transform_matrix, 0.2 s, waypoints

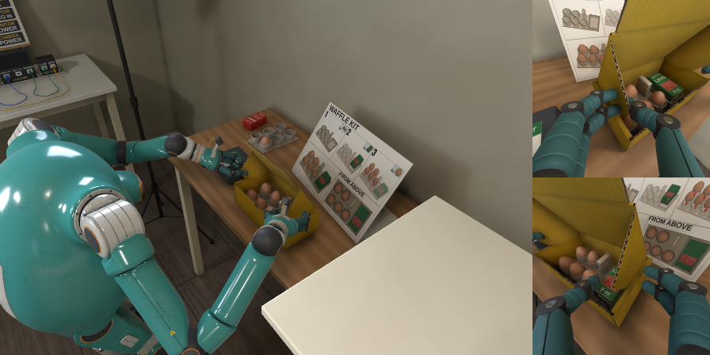R 457 -378 130, 81 38 -45, 42 -91 0, 60, tips 0 -39 146, 12 39 147, -12 37 147. L 506 -129 135, 63 -64 -45, -71 -70 0, 3, tips 0 10 146, 12 -14 148, -12 -8 146. Base. Camera -175 -888 916, 56 54 -62, 69 -72 0
right matrix: 0.406 0.423 0.810 0.457 0.188 -0.906 0.378 -0.378 0.894 -0.001 -0.447 0.130; gripper: 0.060; thumb: 0.000 -0.039 0.146; index: 0.012 0.039 0.147; middle: -0.012 0.037 0.147
left matrix: 0.313 -0.711 0.630 0.506 -0.320 -0.703 -0.635 -0.129 0.894 -0.002 -0.448 0.135; gripper: 0.003; thumb: 0.000 0.010 0.146; index: 0.012 -0.014 0.148; middle: -0.012 -0.008 0.146
base: 0.000 0.000 0.000

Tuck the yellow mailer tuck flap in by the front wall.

right matrix: 0.406 0.420 0.812 0.457 0.187 -0.907 0.377 -0.378 0.895 -0.001 -0.447 0.130; gripper: 0.065; thumb: 0.000 -0.042 0.146; index: 0.012 0.041 0.147; middle: -0.012 0.041 0.147
left matrix: 0.317 -0.725 0.612 0.505 -0.336 -0.689 -0.642 -0.131 0.887 -0.002 -0.462 0.131; gripper: 0.000; thumb: 0.000 -0.001 0.140; index: 0.012 0.006 0.139; middle: -0.012 -0.006 0.146
